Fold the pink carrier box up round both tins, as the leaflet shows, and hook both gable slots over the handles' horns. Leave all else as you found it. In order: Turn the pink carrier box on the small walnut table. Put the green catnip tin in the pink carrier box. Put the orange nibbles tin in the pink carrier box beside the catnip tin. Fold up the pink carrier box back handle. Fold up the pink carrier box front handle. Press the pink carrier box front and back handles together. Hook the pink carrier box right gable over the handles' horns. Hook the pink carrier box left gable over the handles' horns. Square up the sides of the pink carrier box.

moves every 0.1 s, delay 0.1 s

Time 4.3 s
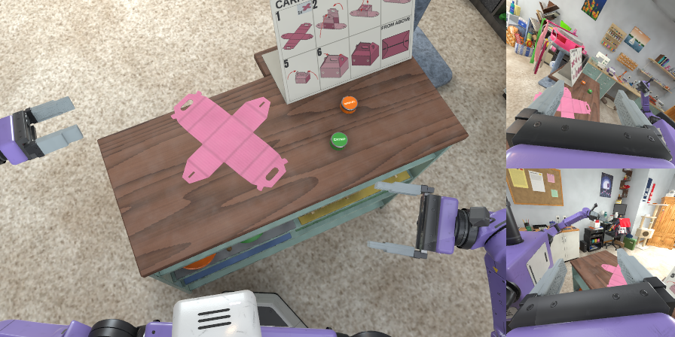C568 R555671297402507518516477596094e628721225 L416669345589507546545462419094e362704245

hold
hold
hold
hold
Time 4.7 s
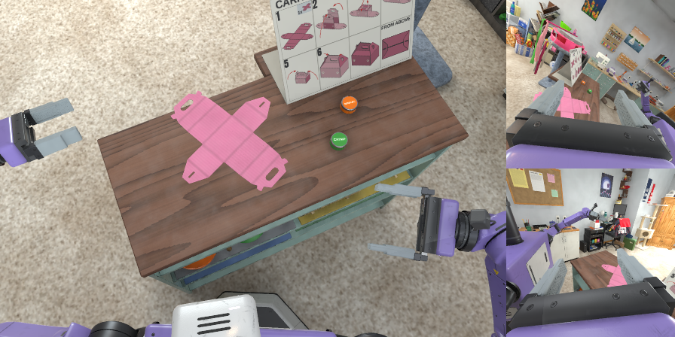C568 R555671296402507518516477596094e628721224 L416669344588507546545462419094e362704244

hold
R500499501
R499495502501500502500
R497489504501500506500
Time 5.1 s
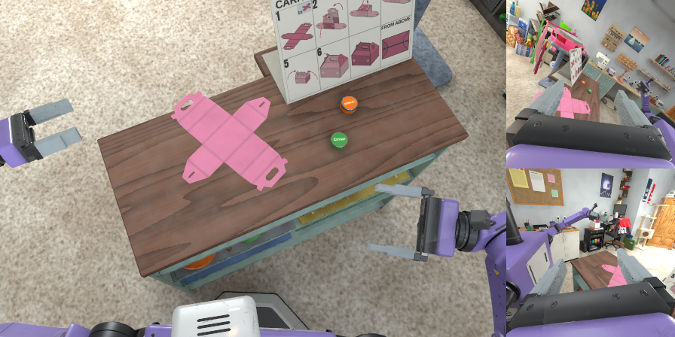C568 R555671296402507518516476596094e628721225 L416668344588507546545462419094e362704244

R496481507502500510500
R496474512502501513500e503489503
R496468518503502516500e504484504
R498464524503505519500e503482507
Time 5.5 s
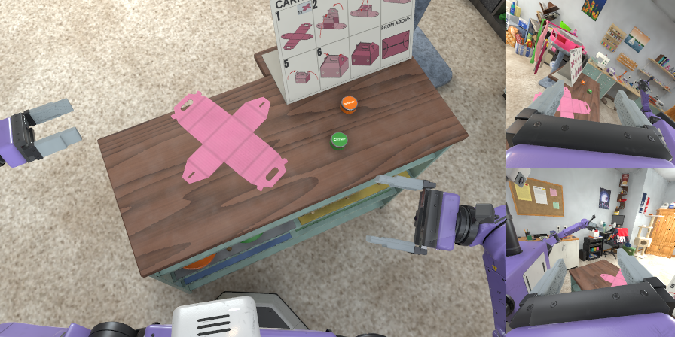C568 R553664299402495519519477595094e629719226 L416668344588507546545462419094e362704244

R500461532502508521500e504482508
R504462542500512523500e503479511
R508466552498516523500
R513473563495521521500
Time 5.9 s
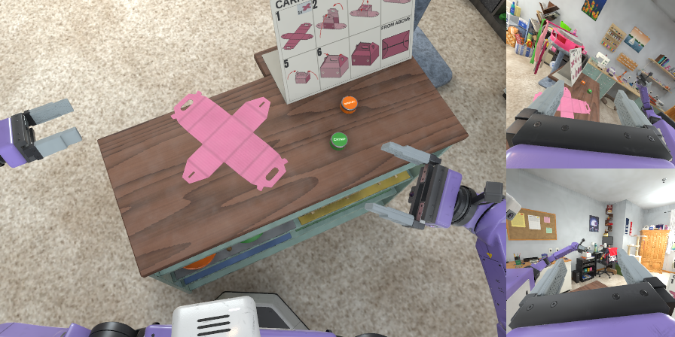C568 R553651311408471528534482592094e630712229 L416668344588507546545462419094e362704244

R516484571491526518500
R519499579487529515500
R520516582483531510500
R521535583478532504500
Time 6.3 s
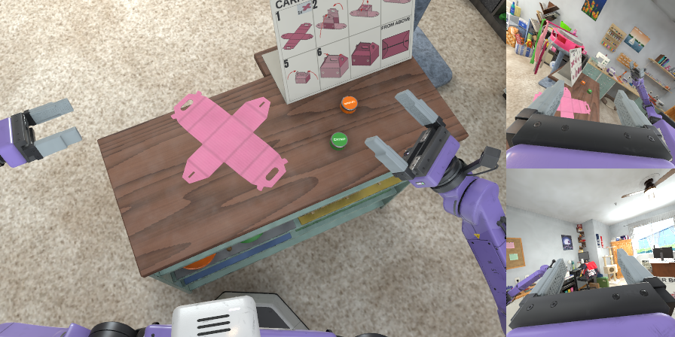C568 R558646336429458556561502579094e630704235 L416668344588507546545462419094e362703244

R520553578473532498500
R518569569469530492500e496482524
R515582557467526488500e494484526
R510591543464521484500e493484526
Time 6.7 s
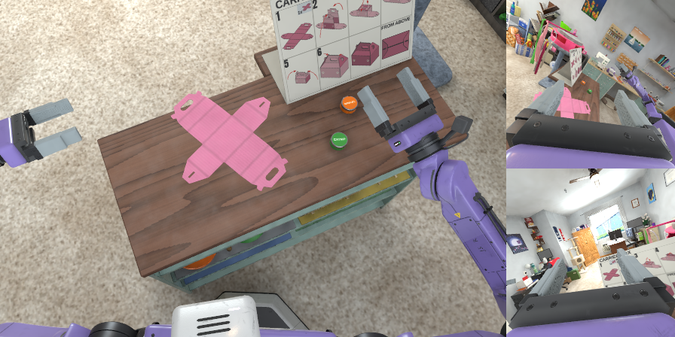C568 R564664363455483588586519548094e629695243 L416669344588507546545462419094e362703244

R506595528462516482500e492484526
R502593513462511481500e492487525
R499588500463507481500e491488524
R498580490465503483500e491490522
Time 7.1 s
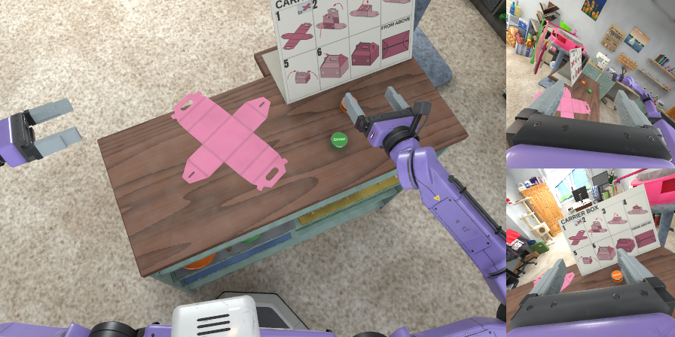C568 R566697372473532591596514524094e627690252 L416668344588507546545462419094e362703244

R496569483468500485500e491491520
R495557480472498487500e492492517
R495545479477497490500e493494514
R496533482482497492500e495497511
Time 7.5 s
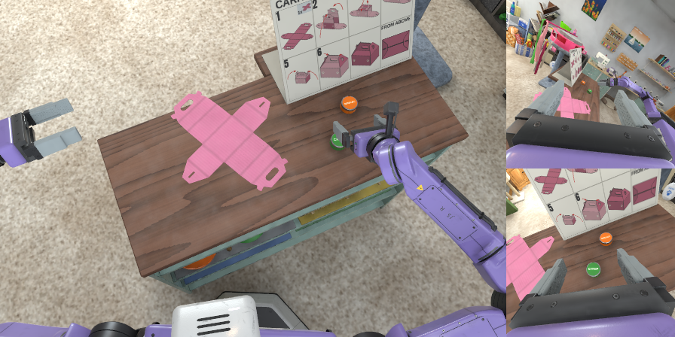C568 R565721367483567573598503520094e624687258 L416668344588507546545462419094e362704244

R497522487487498495500e496497508
R498512493492499497500
hold
R500501499
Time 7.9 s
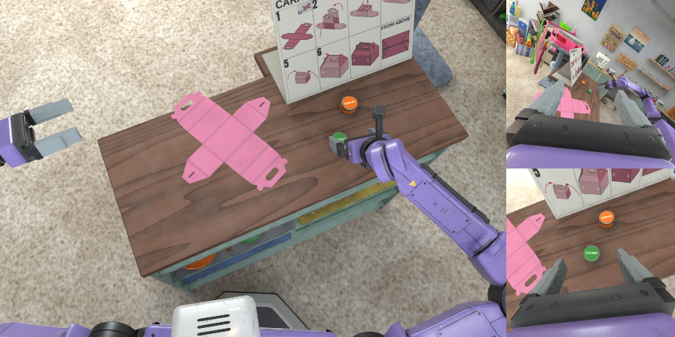C568 R564728363486578561597500522094e622686262 L416668344588507546545462419094e362704244

hold
hold
R500503501500500500495 L515520504498499507500
R500505503500500500491 L529540508497497514500
R500508504 L541555510496496519500
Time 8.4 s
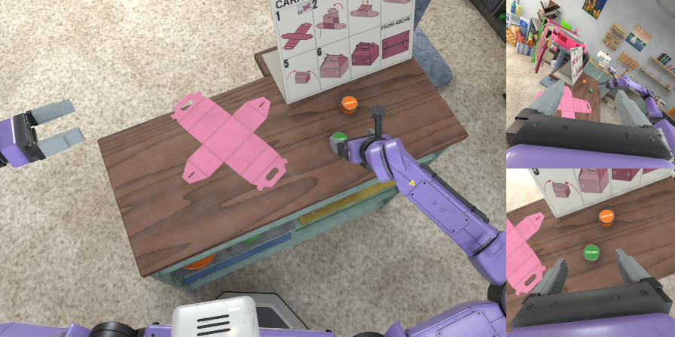C568 R564729362486578561597500522085e622686262 L418672344588511547547463420094e362704244

R500509505500500500495 L542557511496496520500
R500509504 L541557510495496520500
R499508504501500500496 L541557510495496521500
R499508503 L540557510495496521500
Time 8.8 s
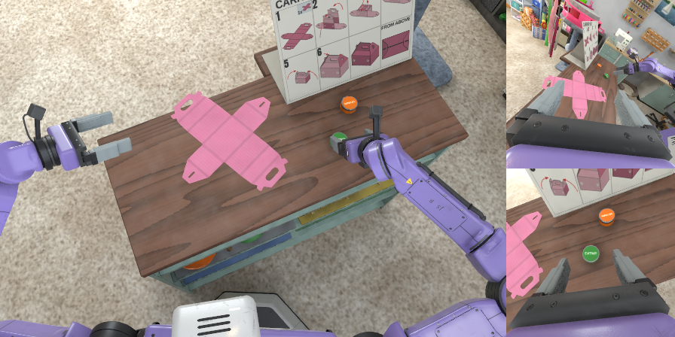C568 R564732364486578561597500522076e621686263 L433692349580534549559471424094e363702246

R499508503 L540556510495496521500
R500508503 L540556510496496520500
R500507504 L539555510496496519500
R500508503 L538554509496496518500
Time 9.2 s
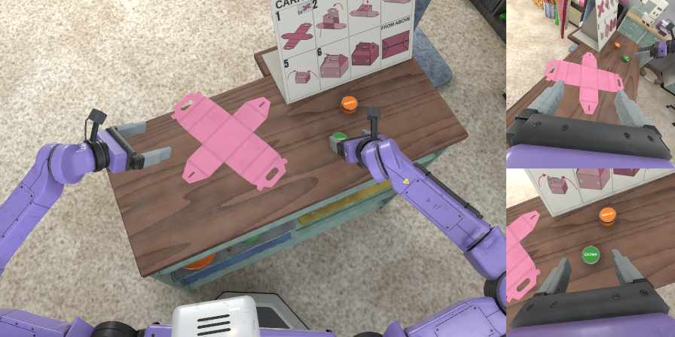C568 R563735365486578562597500522076e621687264 L447712353566556550568483429094e365695254

R499508503500500501497 L537552509496496517500
R500508503 L536549509497496516500
R500506503 L535548509497497514500
R500506502 L533545508497497512500
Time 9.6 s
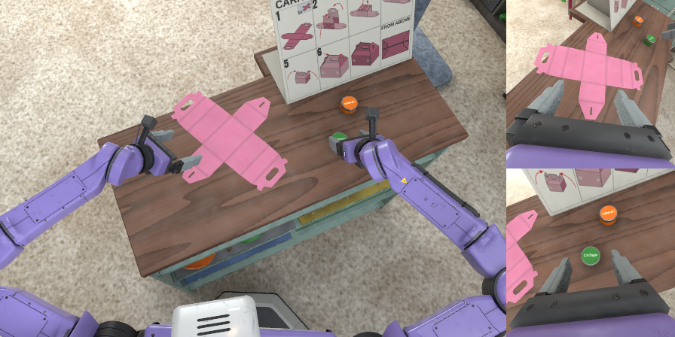C568 R563737367486578562597500522073e621687265 L460730356551570549573494432094e372684268

R499506502 L530541508498498509500
R499505501 L520527505499499506500
L510513503
hold
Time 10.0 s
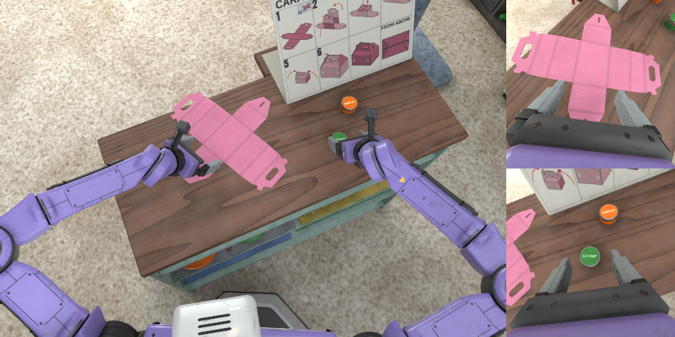C568 R563740367486578561597500522073e620688266 L470743359543577548575500434094e383678281

hold
hold
hold
hold
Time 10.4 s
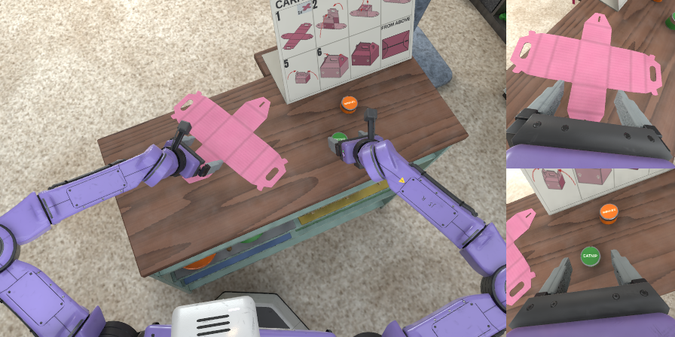C568 R563739367485577562597500522073e620688266 L470744359543577548575500434094e384677282

hold
R498511505 L500509500
R497522510 L500518500500499500500
R496529513 L500523500
R496526512 L500520500
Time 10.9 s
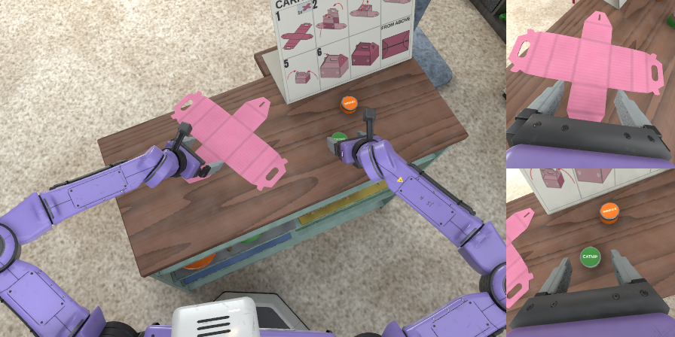C568 R562743368485578561597501522073e619688268 L470746359542577548575500434094e384678282

R497519508 L500513500
R498513505 L500508499
L500504500
R500503501 L500502500
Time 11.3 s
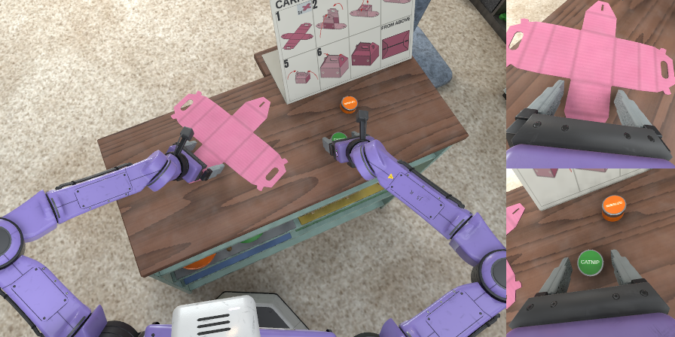C568 R561750372485578561597501522073e617690272 L470752359542577549575500434094e385680284

hold
hold
R500500500500500500465 L500500500500500500481
hold
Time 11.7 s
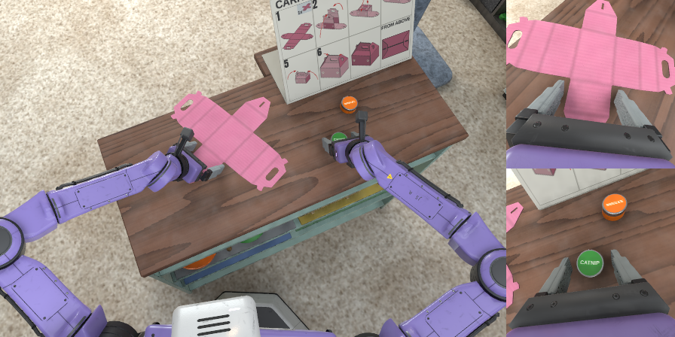C568 R561751372485577562597501522073e617690272 L470752359542577548575500434093e385680284

hold
hold
L500500500500500500492
hold
R500500500500500500490
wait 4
R499494500 L499500498500507500500
R498489499500499500500 L499499497500514500500
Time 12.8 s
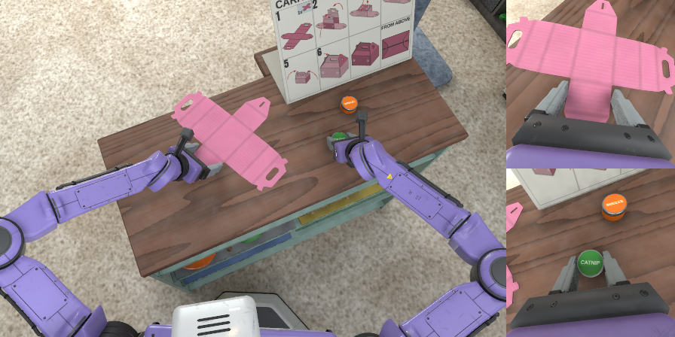C568 R561751372485578561597501522045e617690272 L470752359542577548575500434080e385680284

R491484498500497500500 L498499496500519500500
R484484496500494499500 L498498495500520500500
R479485495500492499500 L499499495500520500500
R478487494500491500500 L500499496500520500500
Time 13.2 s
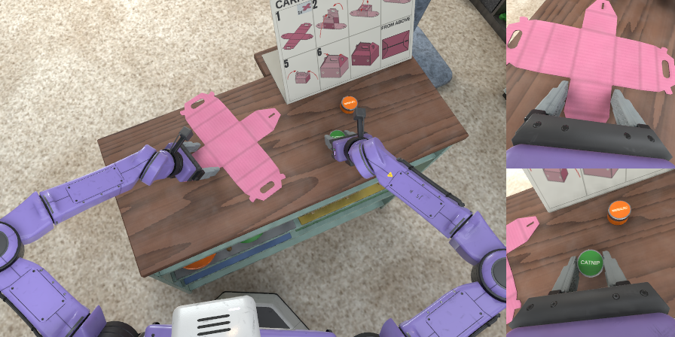C568 R558746371483578561596500527045e617689272 L469752357552577538559500419080e382683283

R477488493500491500500 L501500496500520500500
R475490493500491501500 L502499497500520500500
R473492492500490500500 L503499497501520499500
R471494492500489500500 L503499497500520499500
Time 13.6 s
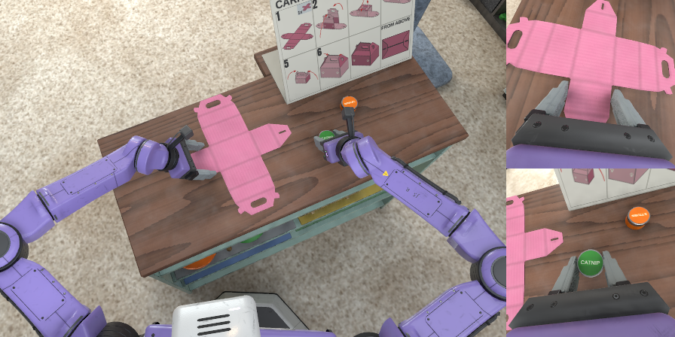C568 R549742369477578559593500537045e616687273 L470752356559577524538500407080e381688283

R470496491500488500500 L504500497500520500500
R470497492500488500500 L505500498500520500500
R471499491500489501500 L506500498500520500500
R471499491500489500500 L506500498500520500500
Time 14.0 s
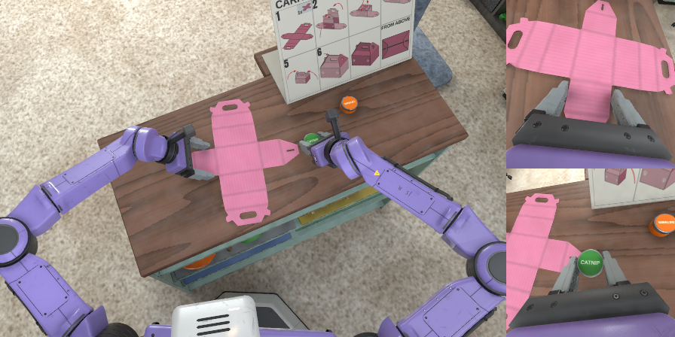C568 R539741366469578555587500550045e614686275 L471752355564577509514500401080e383691287

R471500491500489500500 L507500498500520500500
R471499491500488500500 L508500498500520500500
R471500491500488500500 L510500498500520500500
R471500491500489501500 L510500498500519500500
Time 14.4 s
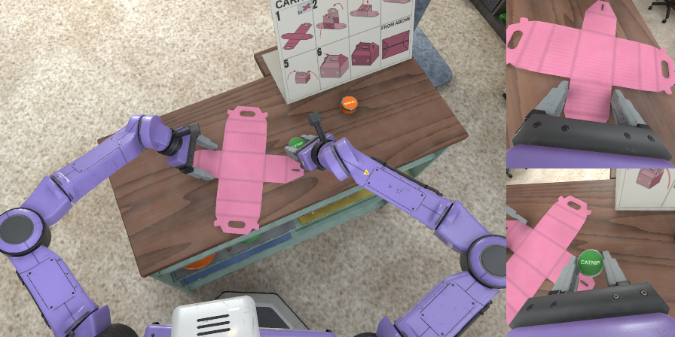C568 R529741362462578550579500561045e611685278 L474752354564576493489500401080e388693292

R471500491500489501500 L510500497500519500500
R471499491500489501500 L510500498500518500500
R471500491500489500500 L507500498501513500500
R472500491500489500500 L504500499501507500514
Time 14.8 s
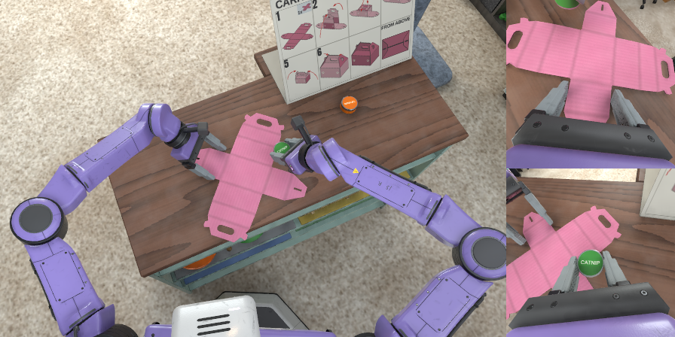C568 R518741359455577544570500571045e608685282 L477752354561576478467500406080e396694297

R472501491500489500500
R472500491500489500500 L499498498
R472502491500489500500 L500491491
R473502491500489500500 L500484480
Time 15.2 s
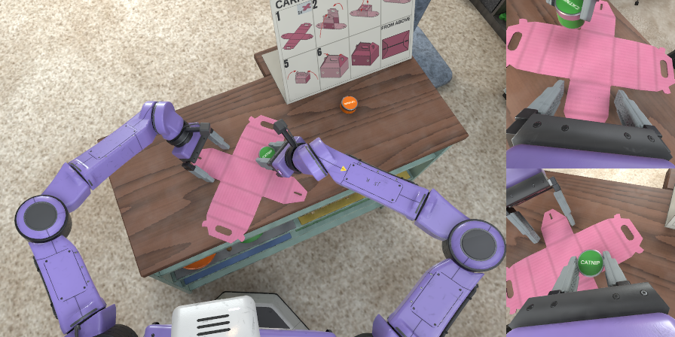C568 R509741356450578538560500580045e604685286 L478751353560577477463500407094e398694299

R473503491500489500500 L501481467
R474503491500489500500 L500483457
R474504491500490500500 L501489450501500499500
R475504492500490501500 L501494447
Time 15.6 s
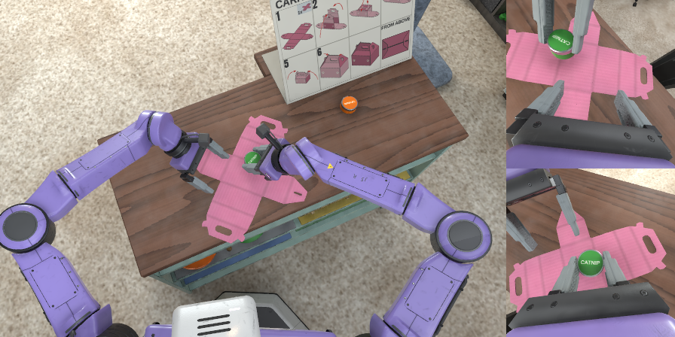C568 R499742352445578530548500588045e599686290 L478745342560577477464501407094e391691294

R475505491500490501500 L501497445502500499500
R476505492500491500500 L501499444
R484504495500494500500 L501499444502500499500
R492502497 L501500447501501499500
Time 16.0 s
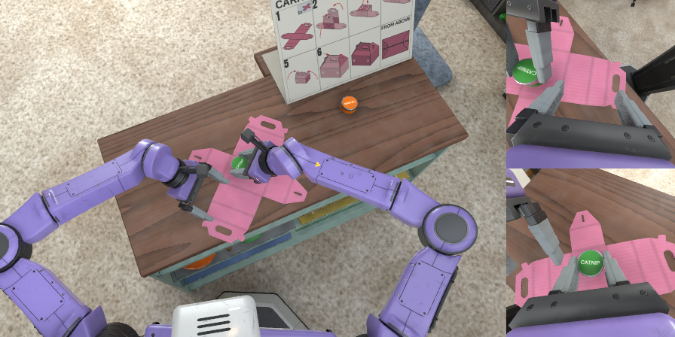C568 R490744349442578524538500593045e594688293 L479744323561577480464504407094e381690284

L500499464501501499500
L501500482
hold
L500501500
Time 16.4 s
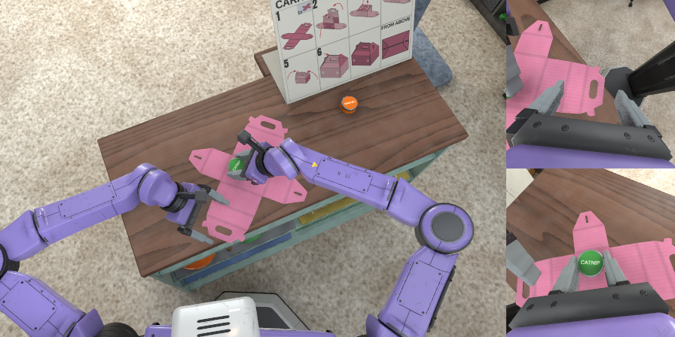C568 R489744349441578523537500593045e593689294 L480744311561577481464506407094e375691277

hold
hold
hold
R500509500
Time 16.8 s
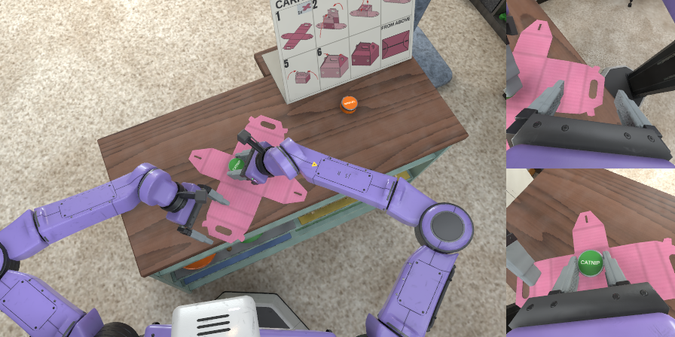C568 R489744349441578523537500593045e593689294 L480744311561576480463505407094e375691277

R499518501500499500500
R499521501
R500516501
R500508500
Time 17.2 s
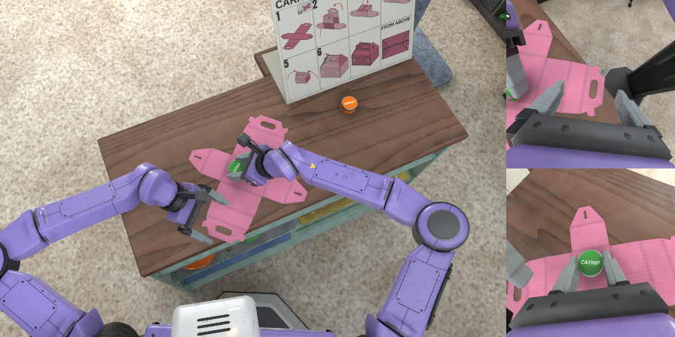C568 R489750349441578522536501593045e593691295 L480744311561576480463505407094e375691277

R500503499500500500517
hold
R500501500500500500500
hold
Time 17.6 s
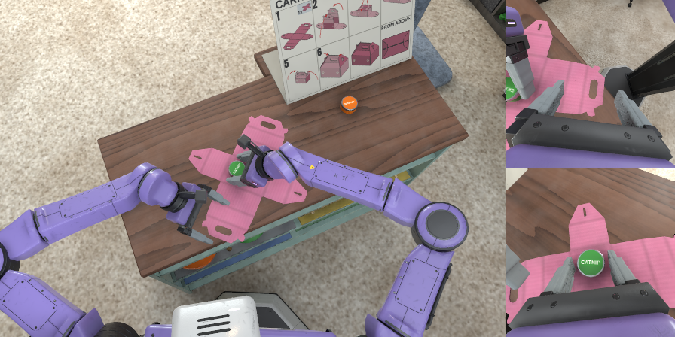C568 R489751349441578522536500593062e593692295 L480744311561576480463505407094e376691277

hold
hold
R509487502500502500504
R519476506501505500500
R531469513501510501500
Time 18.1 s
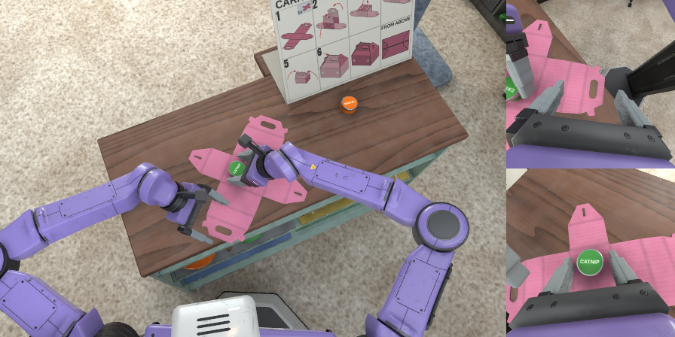C568 R491749350441578523537500593066e593691295 L479744311561576480463505407094e376691277

R539473520502514501500
R547480528502517502500
R552486534502520502500
R557492536502521502503
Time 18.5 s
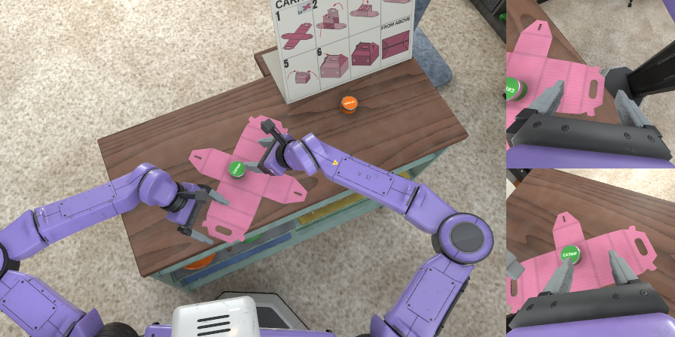C568 R505740357445576535552499585066e600687289 L480744311561576480463505407094e376691277

R559495536502522501504
R560497534503522501500
R561499534503522501500
R562499534503522502500
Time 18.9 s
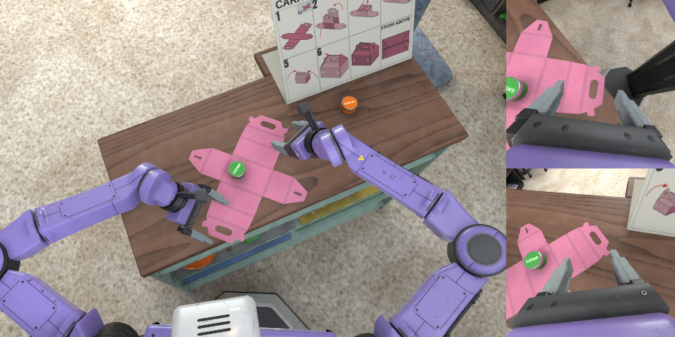C568 R525738370455574550573499568070e607687283 L480744311561576480463505407094e375691277

R562500533502522502504
R561500532502521502500
R559500531502521501500
R556501530502520501500
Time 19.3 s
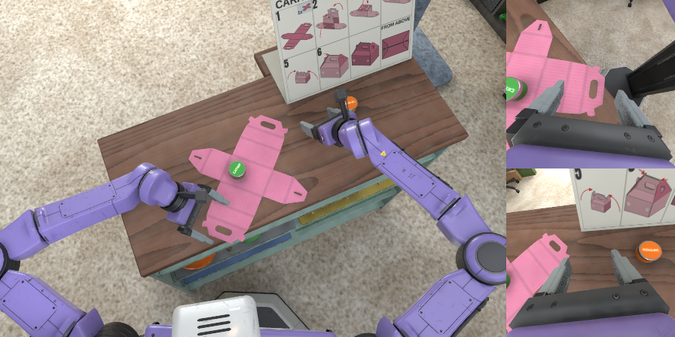C568 R547738383467571562588499547074e611688280 L480744311561576480463505407094e375691277

R554501529503519501500
R552502527503518501500
R548502524502517501500
R532501516501512501500
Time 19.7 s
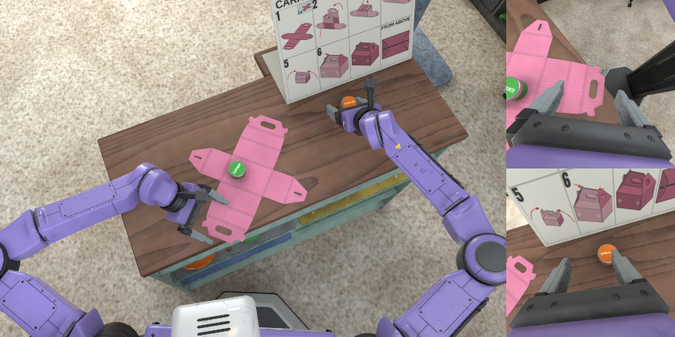C568 R566739393481569570597500526074e612689279 L480744311561576480463505407094e375691277

R515500508
hold
hold
hold
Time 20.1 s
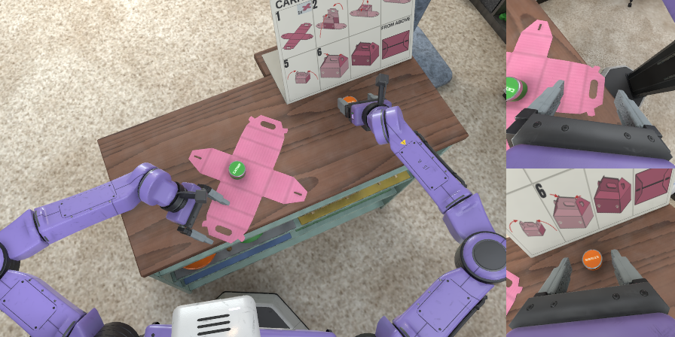C568 R572739396486568572598501518074e611690280 L480744311561576480463505407094e376691277

R499512505
R499523510
R498530513
R499526512
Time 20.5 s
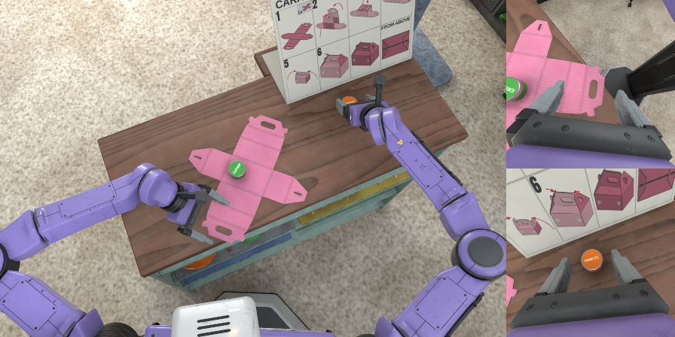C568 R571744398486568572598501518074e610691282 L480744311561577480463505407094e376691277

R498519509
R499513506
R499507503
hold
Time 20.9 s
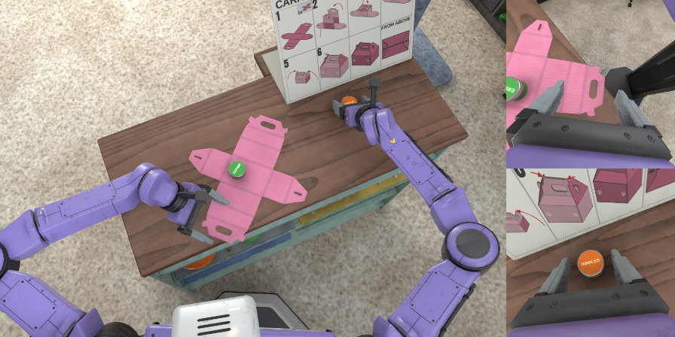C568 R571751402486568572598501518074e607694285 L480744311561577480463505407094e376691277

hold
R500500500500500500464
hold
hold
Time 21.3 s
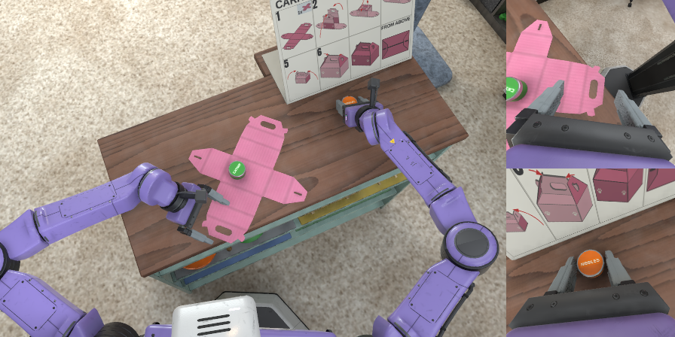C568 R571751402486568572598500518046e607695286 L480744311561576480463505407094e376691277

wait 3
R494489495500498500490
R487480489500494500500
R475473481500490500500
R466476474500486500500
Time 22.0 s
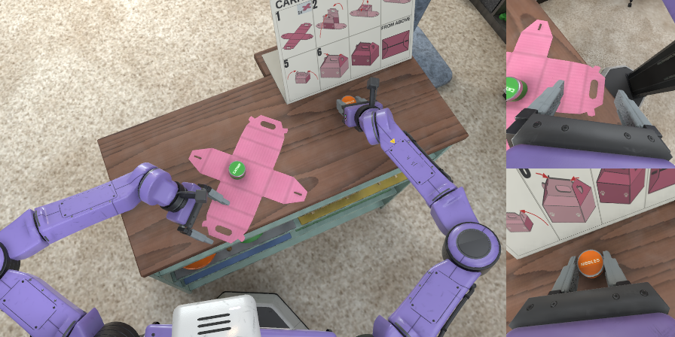C568 R569748400485568571598501520045e608694285 L480744311561576480463505407094e376691277

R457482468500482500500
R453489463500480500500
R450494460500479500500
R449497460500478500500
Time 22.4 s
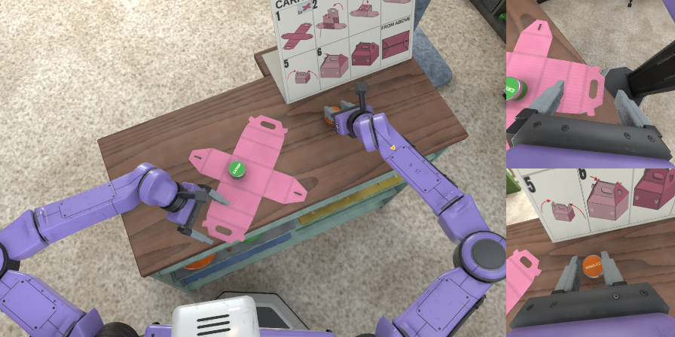C568 R556741390472568568592500539035e611691280 L480744311561576480463505407094e376691277

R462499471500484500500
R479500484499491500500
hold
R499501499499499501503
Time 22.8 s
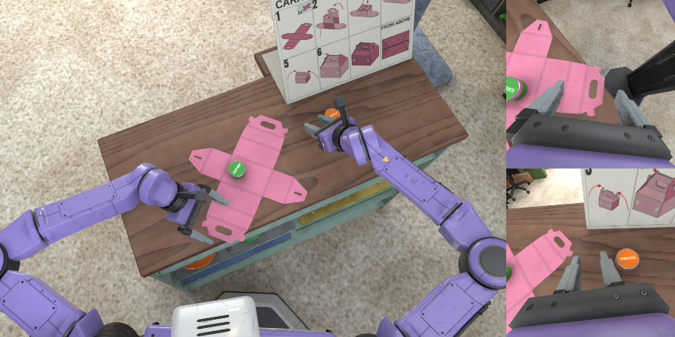C568 R542740379459568561583499556035e613691278 L479744311561576480463505407094e376691277

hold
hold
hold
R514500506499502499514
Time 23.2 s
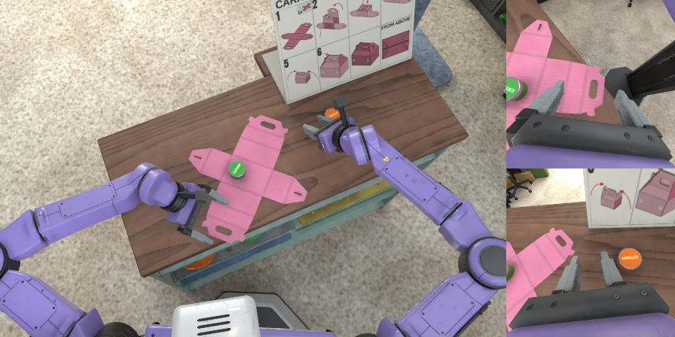C568 R542741378458568560582500557038e613691278 L480744311561576480463505407094e376691277

R527499512498504499528
R538499517498505498500
R538500518498505498508
R532506518498504498500
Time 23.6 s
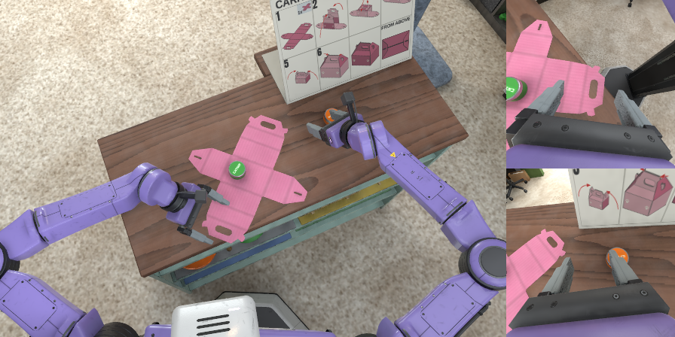C568 R549740382461570560584500554066e614691278 L480744311561576480463505407094e376691277

R523512517498503499500
R510521515
R502525513
R496524510
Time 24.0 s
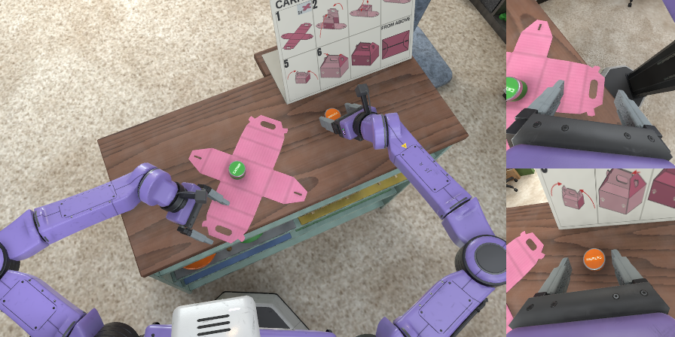C568 R558744388465572560586500551074e612693280 L480744311561577480463505407094e376691277

R497517507
R497509504
R499504501
hold
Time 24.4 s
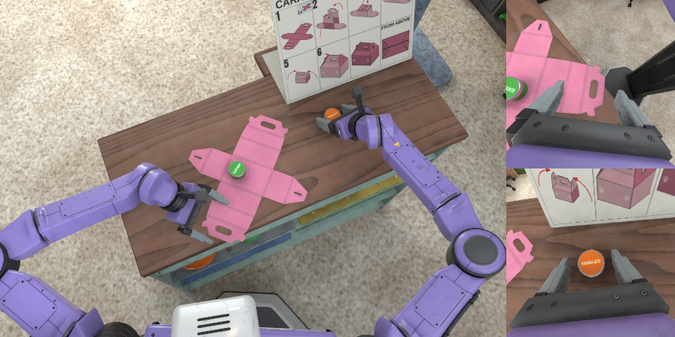C568 R557751391465572560586500550074e610696283 L480744311561576480463505407094e376691277

R500500500500501500464
hold
hold
hold
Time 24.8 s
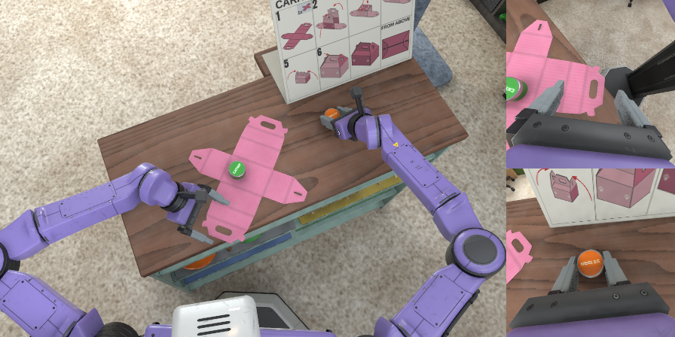C568 R557751391465572560587500550046e610696283 L480744311561576480463505407094e376691277

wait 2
R494488494500497500490
R485478488500494500500
R473472478500490500500
R464476471500488500500
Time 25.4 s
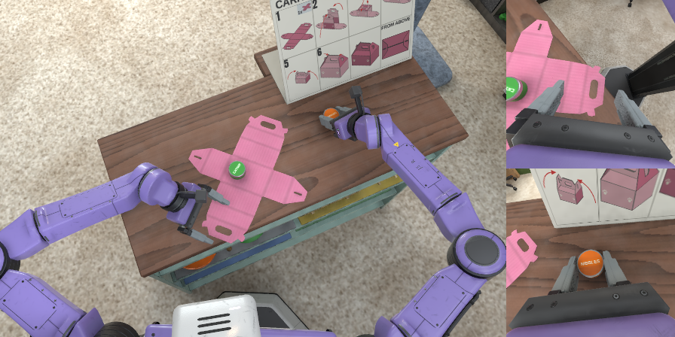C568 R555748390463572559585500552045e610695282 L480744311561576480463505407094e376691277

R456483464500485500500
R450489460500482500500
R447495456500481500500
R445498455499480500500
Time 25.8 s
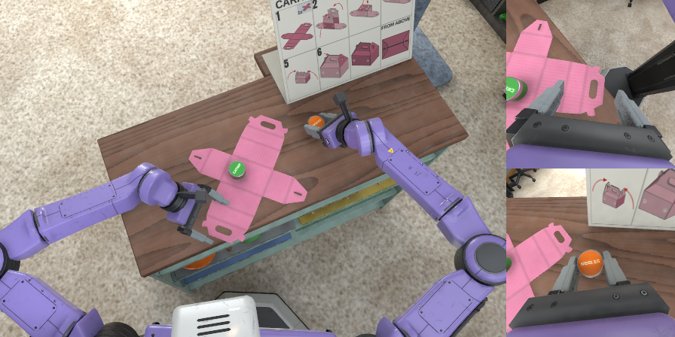C568 R541741378454572553575500566045e612692279 L480744311561576480463505407094e376691277

R445500454499480500500
R445501455499480500500
R447504456500481500500
R450506458500482501500
